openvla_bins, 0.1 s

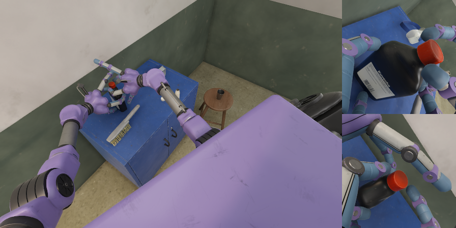R -310 -157 897, -89 2 45, 26 -79 55, 46, tips 0 -32 179, 146 0 158, 0 33 179, -143 0 160. L -320 -117 947, 39 -48 79, 16 -81 -57, 195, tips 0 130 169, 56 0 184, 0 -112 178, -57 0 183. Camera 839, 0 -57 -82

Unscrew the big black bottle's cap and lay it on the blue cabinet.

128 128 128 128 128 127 49 128 129 128 128 128 128 128 127 128 128 128 128 128 128 128 128 128 128 255 128 128 128 128 128 128 128 128 128 128 128 128
